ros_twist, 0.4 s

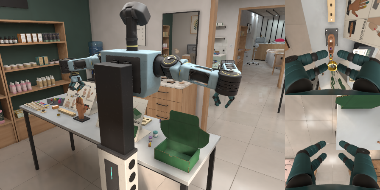R 339 -429 1115, 0 0 -100, 0 100 0, 31, tips 19 -24 131, 19 24 131, -19 24 131, -19 -24 131. L 160 700 1054, 0 -3 -100, 100 -2 0, 18, tips 19 17 108, 19 -17 107, -19 -18 108, -19 18 108. Base. Camera -795 -691 1515, 77 57 -30, 59 -81 -1

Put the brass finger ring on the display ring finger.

right_twist: {linear: {x: 0.000, y: 0.000, z: 0.000}, angular: {x: 0.00, y: 0.00, z: 0.00}}
right_gripper: {position: 0.032}
right_thumb: {thumb_x: 0.000, thumb_y: 0.000, thumb_z: 0.000}
right_index: {index_x: 0.000, index_y: 0.000, index_z: 0.000}
right_middle: {middle_x: 0.000, middle_y: 0.000, middle_z: 0.000}
right_ring: {ring_x: 0.000, ring_y: 0.000, ring_z: 0.000}
left_twist: {linear: {x: -0.004, y: 0.006, z: -0.046}, angular: {x: 0.00, y: 0.00, z: 0.01}}
left_gripper: {position: 0.018}
left_thumb: {thumb_x: 0.000, thumb_y: 0.000, thumb_z: 0.000}
left_index: {index_x: 0.000, index_y: 0.000, index_z: 0.000}
left_middle: {middle_x: 0.000, middle_y: 0.000, middle_z: 0.000}
left_ring: {ring_x: 0.000, ring_y: 0.000, ring_z: 0.000}
cmd_vel: {linear: {x: 0.000, y: 0.000}, angular: {z: 0.000}}
